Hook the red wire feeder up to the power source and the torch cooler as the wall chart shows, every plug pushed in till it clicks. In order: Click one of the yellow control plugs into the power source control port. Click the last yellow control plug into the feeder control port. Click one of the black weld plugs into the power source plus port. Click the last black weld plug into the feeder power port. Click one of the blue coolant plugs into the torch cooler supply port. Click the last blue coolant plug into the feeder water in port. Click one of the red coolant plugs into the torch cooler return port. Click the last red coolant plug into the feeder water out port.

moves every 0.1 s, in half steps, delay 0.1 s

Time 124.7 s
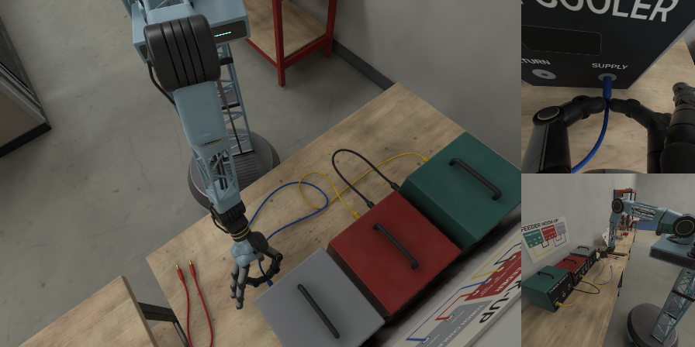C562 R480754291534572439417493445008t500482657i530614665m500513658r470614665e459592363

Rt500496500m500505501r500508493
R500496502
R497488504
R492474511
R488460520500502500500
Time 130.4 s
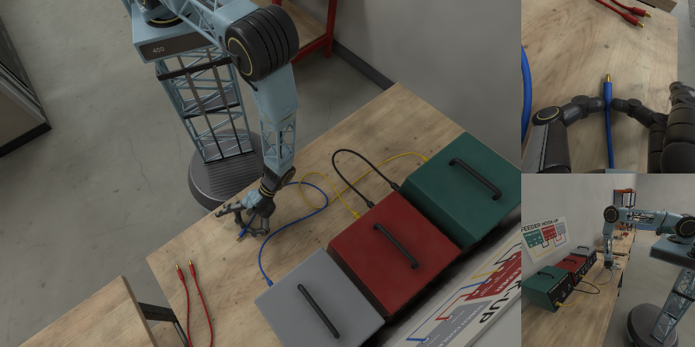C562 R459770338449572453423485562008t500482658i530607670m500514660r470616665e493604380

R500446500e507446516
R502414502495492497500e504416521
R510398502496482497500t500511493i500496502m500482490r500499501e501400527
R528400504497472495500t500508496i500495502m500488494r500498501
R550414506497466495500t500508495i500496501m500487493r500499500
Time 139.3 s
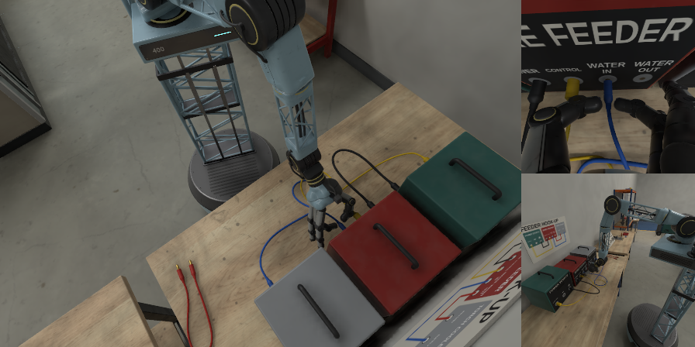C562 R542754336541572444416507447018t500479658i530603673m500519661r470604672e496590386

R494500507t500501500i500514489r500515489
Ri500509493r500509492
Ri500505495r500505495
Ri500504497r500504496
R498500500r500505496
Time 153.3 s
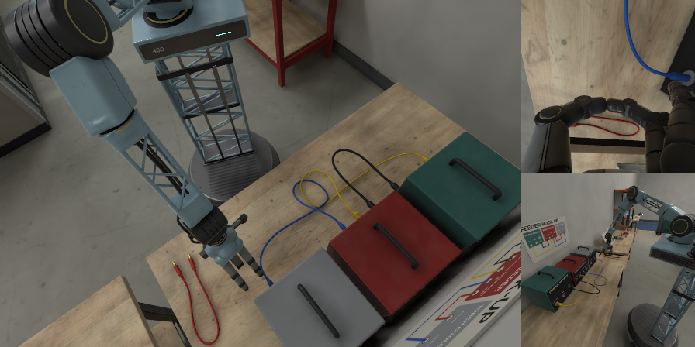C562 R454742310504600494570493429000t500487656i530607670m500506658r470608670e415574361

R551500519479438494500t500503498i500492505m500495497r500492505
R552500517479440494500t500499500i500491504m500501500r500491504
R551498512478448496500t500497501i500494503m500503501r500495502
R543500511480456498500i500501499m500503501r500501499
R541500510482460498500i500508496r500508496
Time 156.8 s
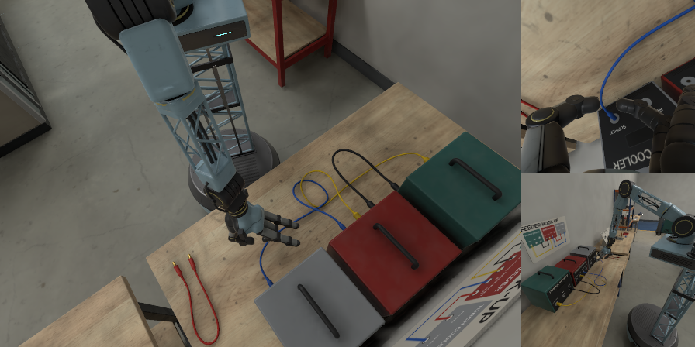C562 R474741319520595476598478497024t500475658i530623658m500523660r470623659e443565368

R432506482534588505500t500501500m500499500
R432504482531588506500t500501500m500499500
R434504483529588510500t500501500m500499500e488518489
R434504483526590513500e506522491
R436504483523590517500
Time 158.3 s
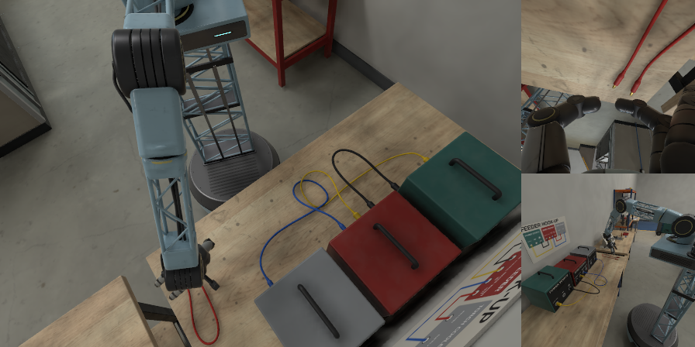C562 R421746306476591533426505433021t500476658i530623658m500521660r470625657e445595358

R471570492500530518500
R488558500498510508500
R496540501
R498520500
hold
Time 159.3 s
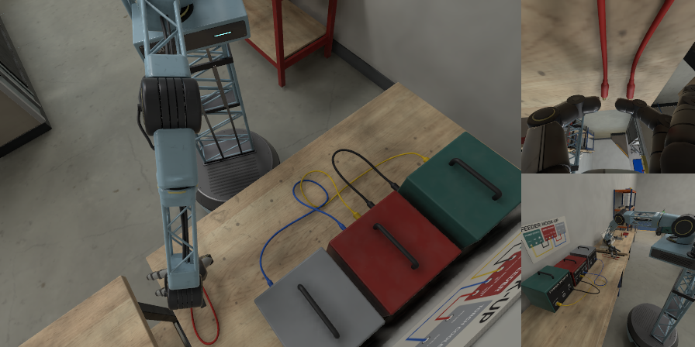C562 R414762305472587540411492454021t500476658i530623658m500521660r470625657e445618356

R507540504504488503500
R502538502502494502500
R500528502500496500500
R500518502
R500506498
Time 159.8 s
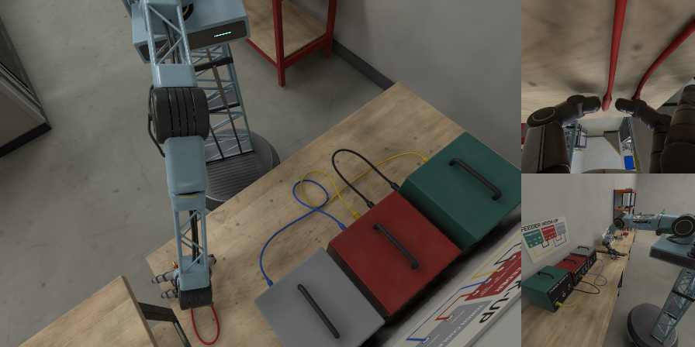C562 R414770305467585540415492447021t500476658i530623658m500521660r470625657e446626356

hold
hold
hold
R500502500t500501500m500498500
R500504500t500504500m500495500
Rt500505500
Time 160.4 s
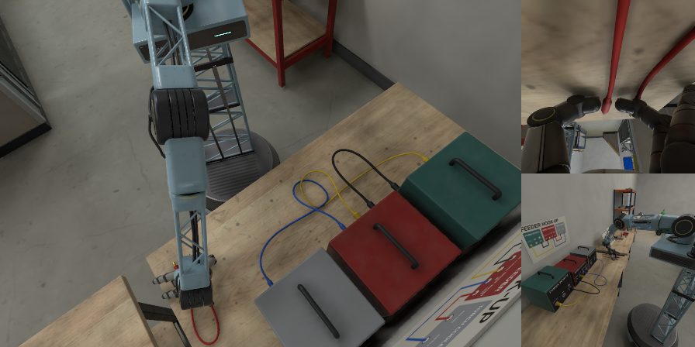C562 R414771305467586540416492447021t500476658i530623658m500521660r470625657e446627356

Rm500495500
Rt500504500m500495500
Rt500503500m500495500
Rt500501500m500499500
Rt500503497i500499500m500492495r500497503
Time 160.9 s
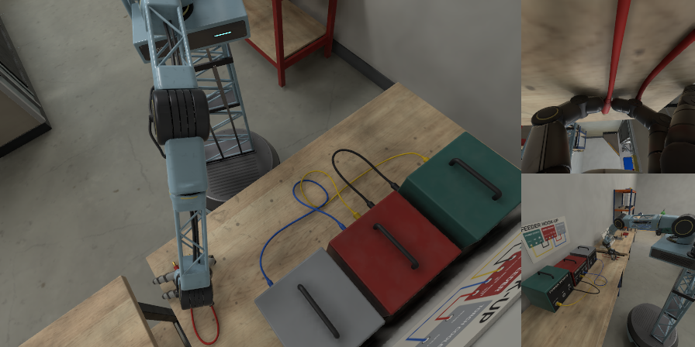C562 R414771305467586539416492447010t500481658i530624658m500515661r470625657e446627356

Rt500508494i500496503m500485490r500493506
Rt500511493i500492506m500482488r500493506
Rt500512493i500491507m500481489r500492506
R502502502i500491507m500480488r500492506
Rt500514492i500491507m500479487r500492506
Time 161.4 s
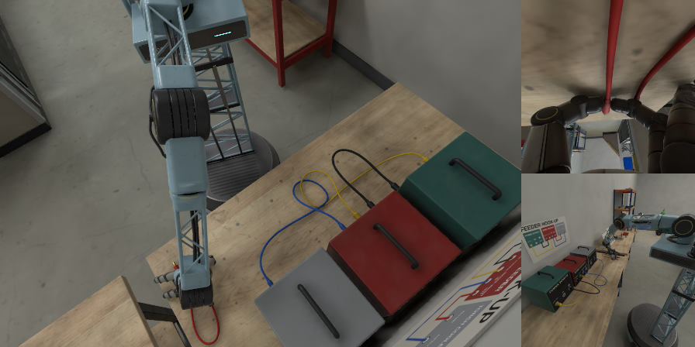C562 R414771305466586539416491447009t500481658i530618662m500513659r470618663e447627357

Rt500515492m500478487r500492505
Ri500492506r500492505
Rr500492505
Rr500492505
R502490502t500514491r500492504
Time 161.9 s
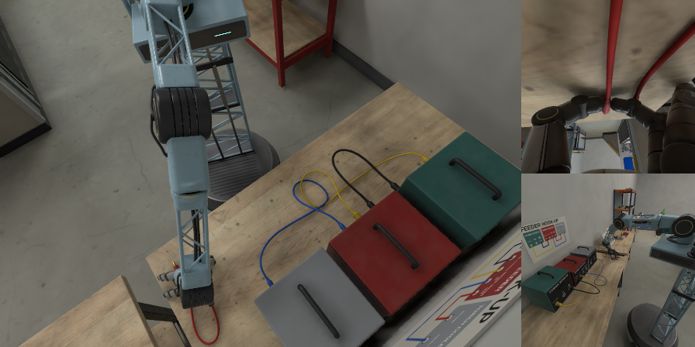C562 R414771305466586538416490447008t500482658i530616665m500513660r470606671e447626357

R500462502
R500430500504494493500
R500408498503480484500t500513492i500498501m500480488r500496502
R510406502503464476500m500479487
R522416504504452470500t500514491m500478486r500497501e476376507
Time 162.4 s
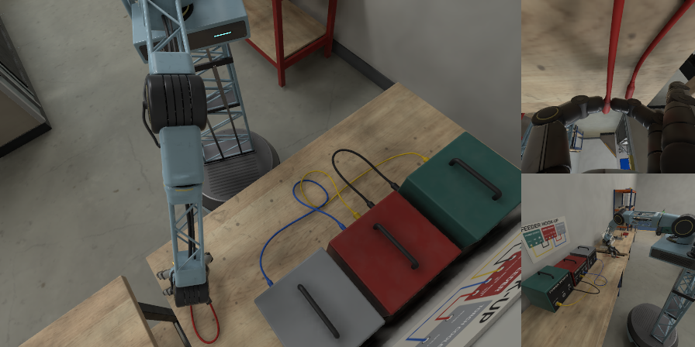C562 R414759305468587537419495442008t500482658i530607671m500513660r470597675e447613357

R535432507502446470500e476390509
R545448507502442470500
R553464511500442469500
R557478510500440471500
R557488510497440473500
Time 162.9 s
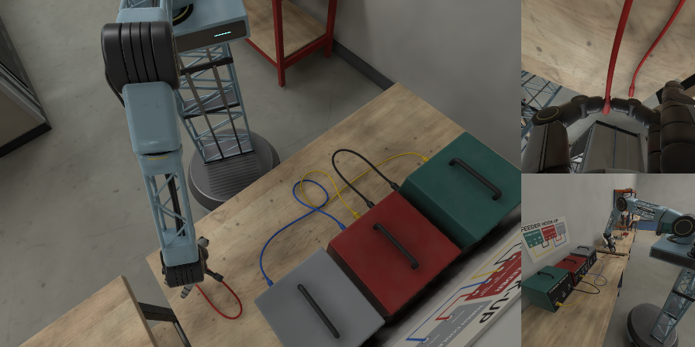C562 R424744306477594525455512412008t500482658i530603673m500513660r470594676e442587359

R555494509497440475500
R555496511495440476500
R553500513495440476500
R553500511492438478500
R551500510490438480500
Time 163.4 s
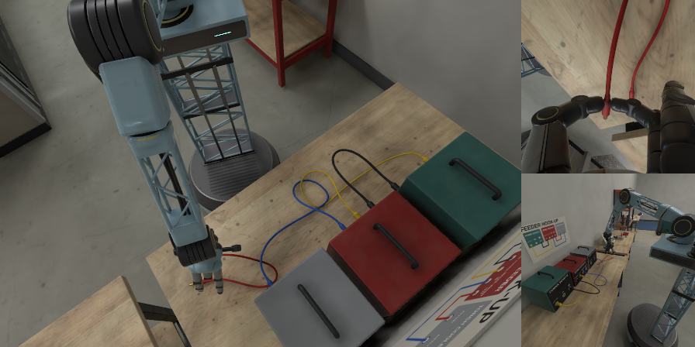C562 R438742308487598512509513401008t500482658i530603673m500513660r470594676e436576361

R551498510489438482500
R549498512488438481500
R548500514487438483500
R548500514485438485500
R550500514482438488500
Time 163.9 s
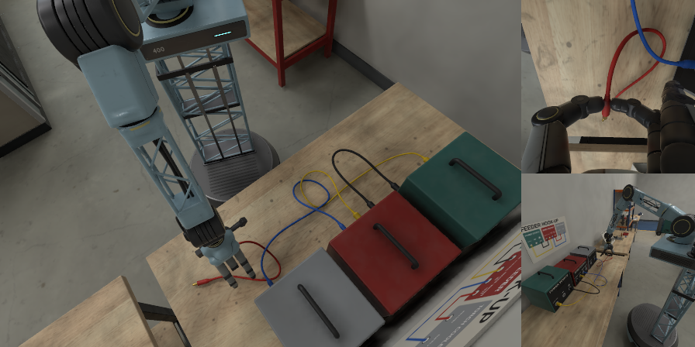C562 R451742311500600499561499421008t500482658i530603673m500513660r470594676e429571362

R550500514482438490500
R551500512480438490500
R551500510479438492500
R553500511477440493500
R559500510476440495500
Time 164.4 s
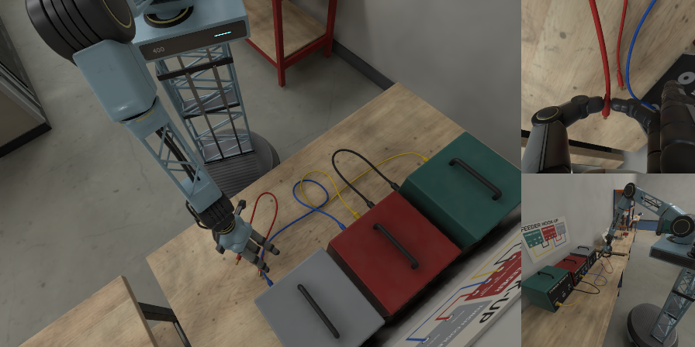C562 R464742313513598486592483465008t500482658i530603673m500513660r470594676e427569363

R562500508474440497500
R564500509472440498500
R567500510469442500500
R571504510469442500500e615506527
R574516509469444502500e609524524
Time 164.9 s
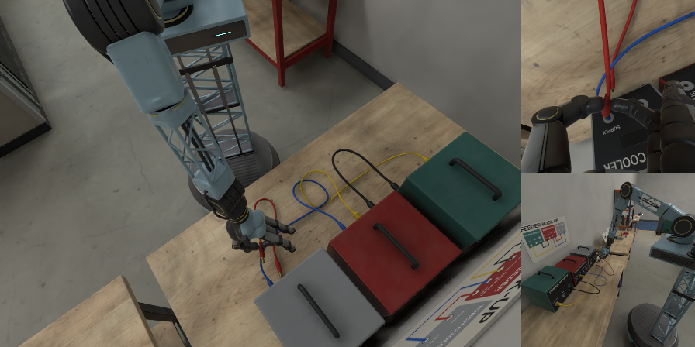C562 R480742315526593474596479521008t500482658i530603673m500513660r470594676e443568366

R570532506467446503500e610544522
R563546503471456504500e606556522
R548556495479472504500e583564513
R528554491489488502500
R510544492
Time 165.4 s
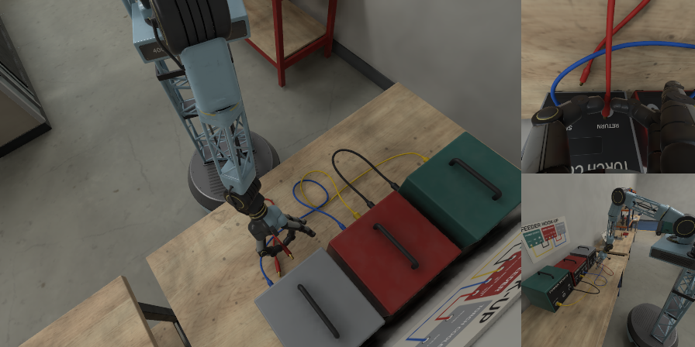C562 R496750316536587465579492561008t500482658i530603673m500513660r470594676e467579371

R503526495498500500500
R500512498t500513491m500481488
R500504500t500510494i500504498m500486492r500498501
Rt500507496m500490495
Rr500499501
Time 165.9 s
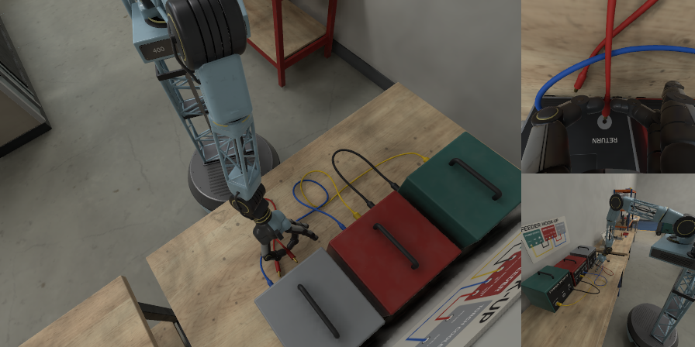C562 R498757315537586464578493563008t500482658i530603673m500513660r470594676e470586370

hold
Rr500501500
R500500498
R508500489
R516502481
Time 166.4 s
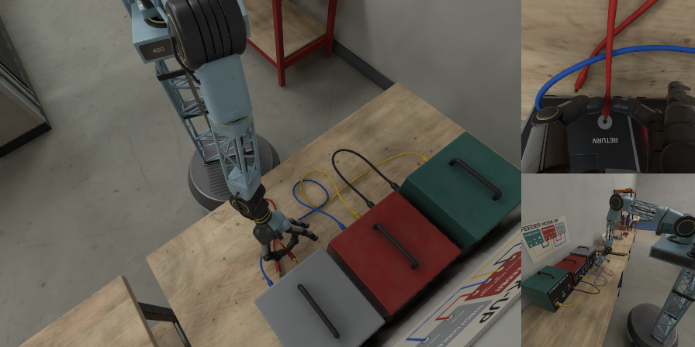C562 R498757315537586464578493563008t500482658i530607671m500513661r470594677e471586370

R519502477
R515500478
R511498486
R508498489
R507500493
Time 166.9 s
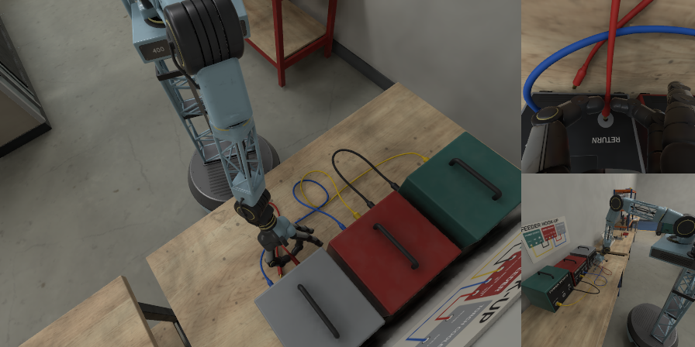C562 R502757310537586464578493563008t500482658i530607671m500513661r470594677e469587369

R503498495
R503492496
R500484498500498500500
R500482500500496500500
R498482500500494500500
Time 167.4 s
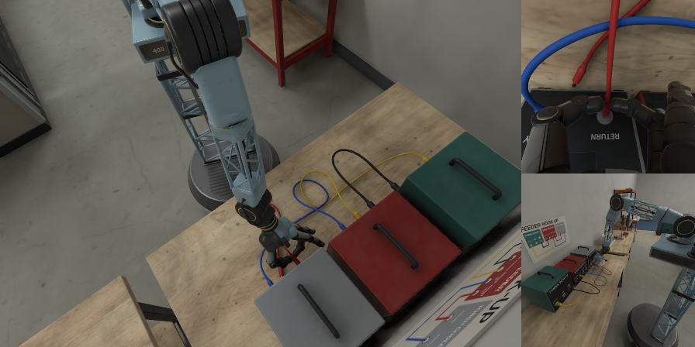C562 R503756309537586465577493563008t500482658i530607671m500513661r470594677e469586369

R500488500r500500499
Rt500508495m500487493
Rm500489493
Rt500507496m500490494
Rm500488493
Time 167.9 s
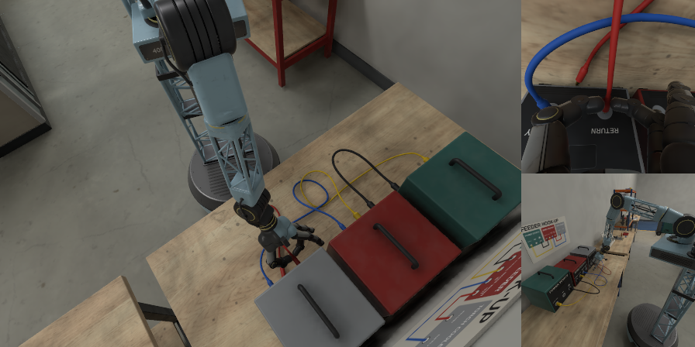C562 R502754309537586465576493565008t500482658i530607671m500513661r470594676e466584369

Rt500509495m500486492
Rt500510494m500484490
R502500498t500512493m500481488r500501500
R506498493t500513492m500479486
R506498489t500514491m500478485
R508498489
R509498487
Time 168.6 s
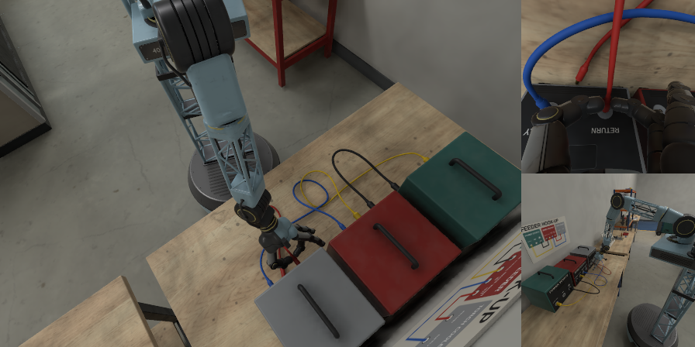C562 R503754308537586466576493565008t500482658i530607671m500513661r470595676e466584368

R508498489
R508498489
R508498489
R509498487
R509498487
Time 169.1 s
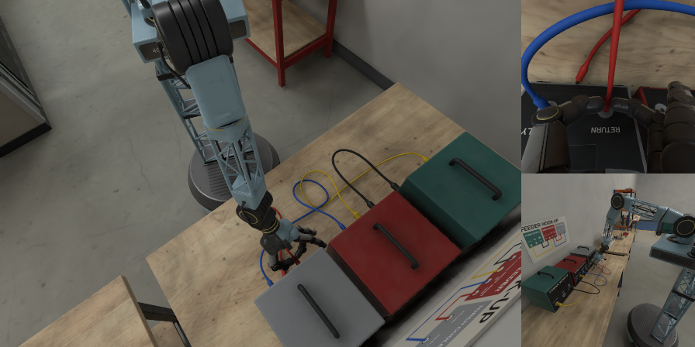C562 R504754307537586466576493565008t500482658i530607671m500514661r470595676e465585368

R509498487
hold
hold
hold
hold
hold
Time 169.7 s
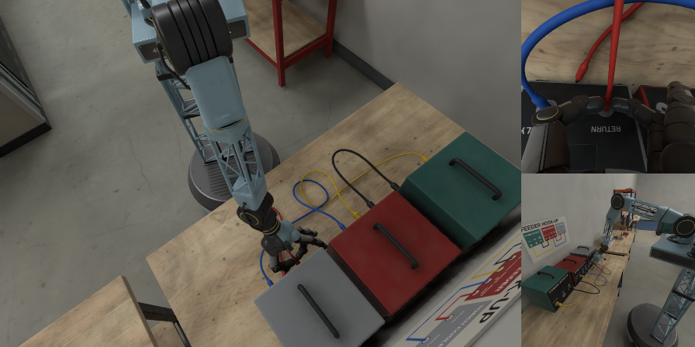C562 R505754306537586466576493565008t500483657i530607671m500514661r470595676e465585367

R503500496t500510495m500482489
R500500500t500503499m500493497
Rt500499500m500500501
Rm500501500
Rt500499500m500502500
R498500502498500500500t500498500
R494502507498502498500t500496500m500504500
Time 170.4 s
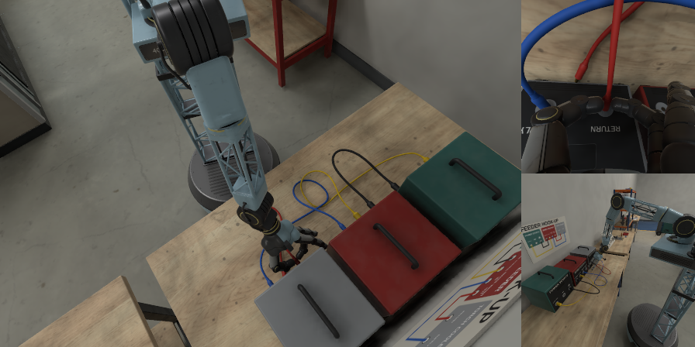C562 R505754306538586465576493565010t500482658i530607671m500514661r470595676e465585368

R492502511496504497500m500504500
R487502516496506497500t500499500i500507495m500504499r500511494
R489500516495506495500i500509493m500502499r500517491
R487500514495506497500i500509493r500517490
R490500510496504497500i500511491r500515490
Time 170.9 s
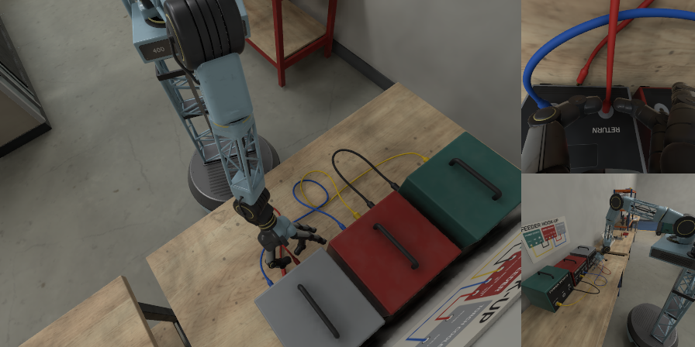C562 R502754309539584461578492562017t500479658i530613667m500519660r470607670e470585370

Ri500510492r500513490
Rr500510492
R500500500498500500500i500504496r500507494
Rr500504497
hold
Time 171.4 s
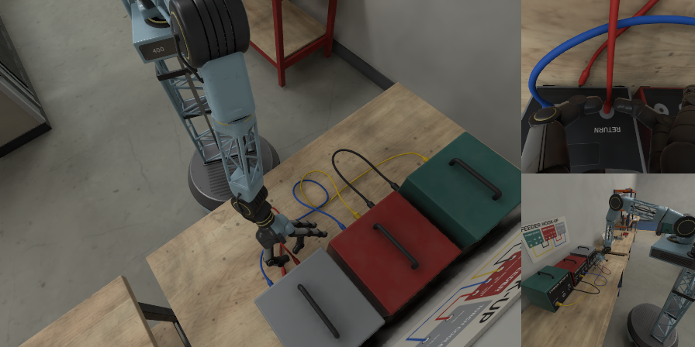C562 R501754310539583459579493561016t500479658i530623658m500519660r470623658e472585371

hold
R500502498t500503500m500496500
Rt500505500m500495500
R502502500m500495500
R500500500t500504500m500495499
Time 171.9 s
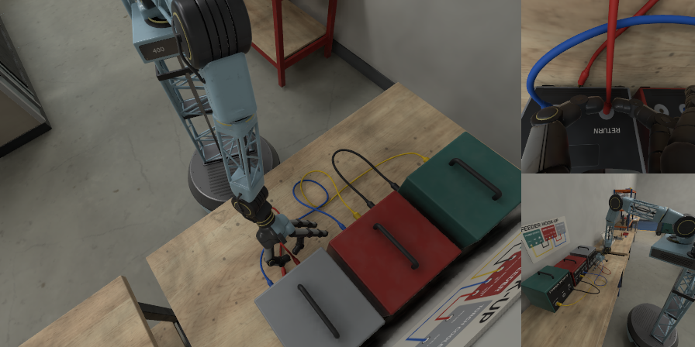C562 R502754309539583459579493561010t500482658i530624657m500515660r470625657e473586371

Rt500503500m500495500
Rt500503500m500495500
Rt500504500m500495500
Rt500504500m500500499
Rt500502499i500500501m500496498
Rt500507495i500498502m500486492r500495505
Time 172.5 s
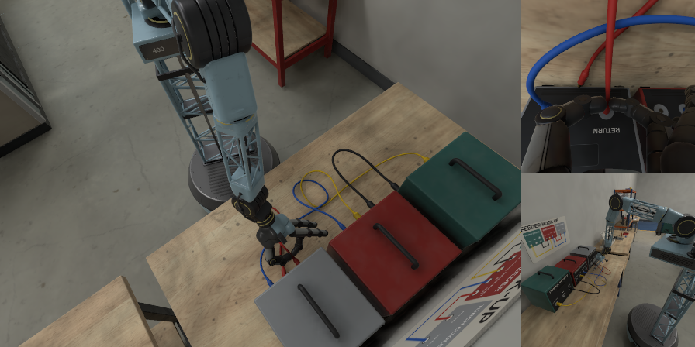C562 R501754310539583459579493561002t500486658i530624657m500511661r470625657e473586371

Rt500511492i500493506m500478487r500493506
R502500498t500513491i500491508m500476484r500493506
R503500495i500491507r500492506
R506500493t500514491i500494504m500476484r500492506
R506500489i500495504r500492506
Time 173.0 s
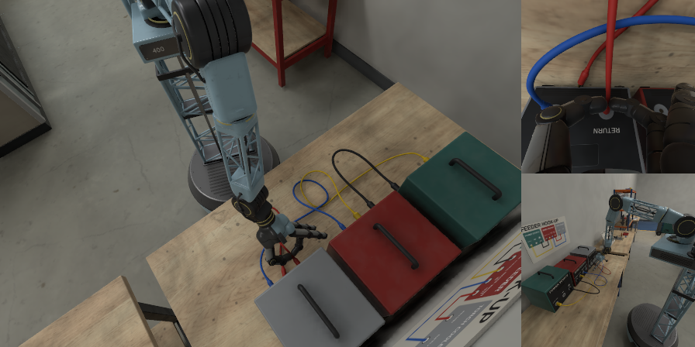C562 R502754309539583459579493561001t500486658i530614666m500511661r470617664e473586371

R509500487i500495503r500492505
R511500486i500494504r500492505
R512500482
R514500482i500496502r500493504
R514500480
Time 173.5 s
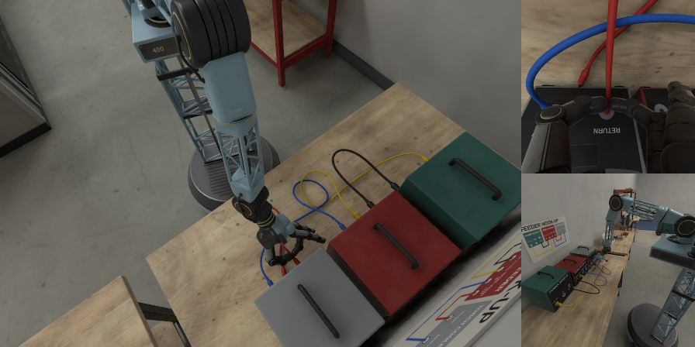C562 R502754309539583459579493561001t500487658i530606672m500511661r470605671e473586371

R514502480
R515502478i500497501r500497501
Rt500513492i500496502
R513502484i500495502r500497501
Ri500495502r500496501
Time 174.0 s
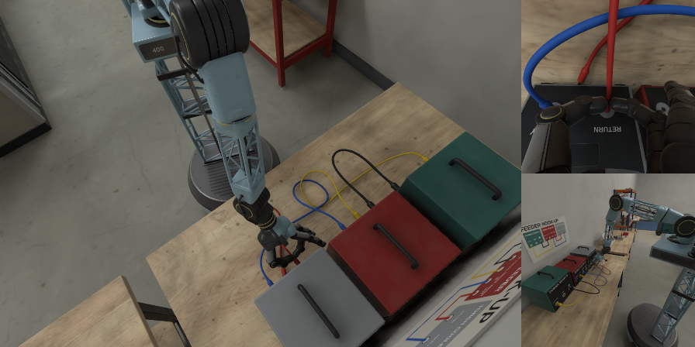C562 R503754308539583459579493561002t500487657i530601674m500512661r470598675e472586371

hold
Ri500497501r500498501
hold
R513498484
R515498485
R516498483
hold
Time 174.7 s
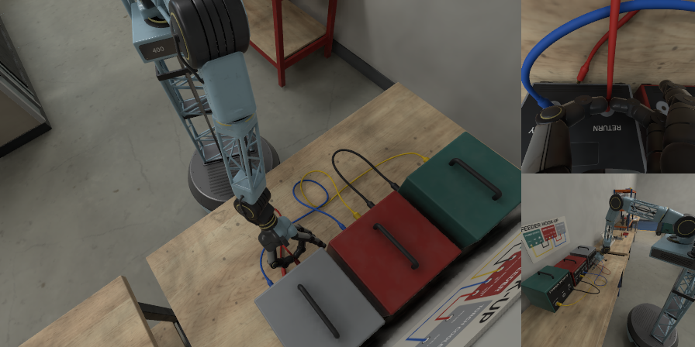C562 R503754307539583460579493561002t500487657i530595676m500512661r470595676e472586371

hold
R505500495
R499500504
R499502506
hold
R497502504
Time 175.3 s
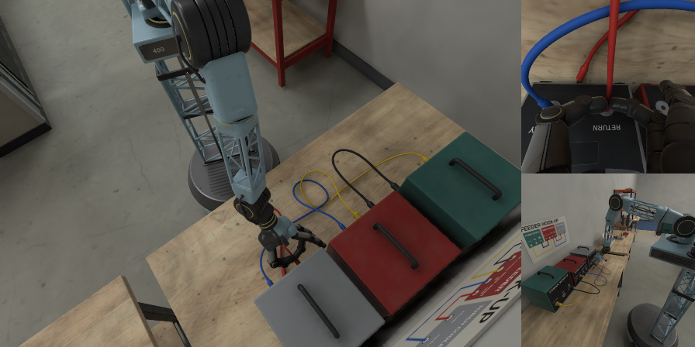C562 R503753307539582459579493561001t500487658i530595676m500511662r470595676e472586371

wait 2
R500500502t500507496m500487492
Rt500500499m500499500
Rt500499500m500501500
hold
R500498500t500498500m500502500
R500498500m500502500
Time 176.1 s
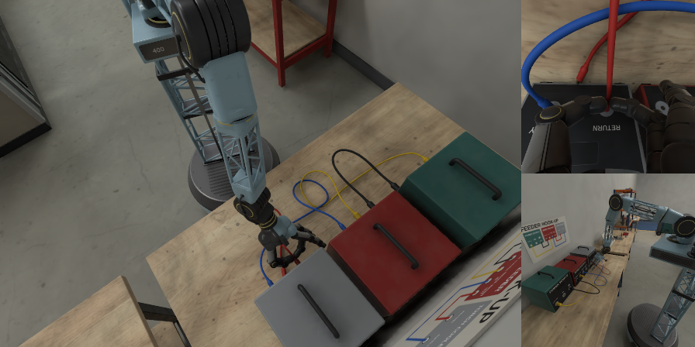C562 R503753308539583459579493561002t500486657i530595676m500512662r470595676e472586371

R498494502t500495500i500509496m500506499r500509496
R497490504t500492500i500519490m500508498r500517491
R494478509i500520489r500520488
R490466518i500516489r500519487
R482454539504500503500i500512491m500501500r500514490
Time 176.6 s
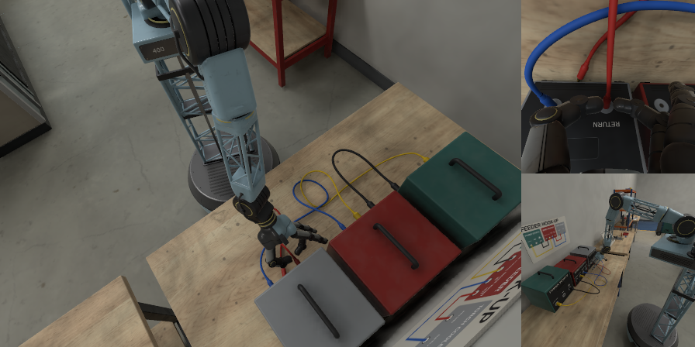C562 R503751308539582459579493561016t500480658i530611668m500519660r470609669e472583372

R475450560505500503500i500509492r500509493
R473462580509502506500r500504496
R473480591511502506500i500502498r500502498
R479498594515500507500i500505496r500503498
R481510594516500509500i500505496r500505496
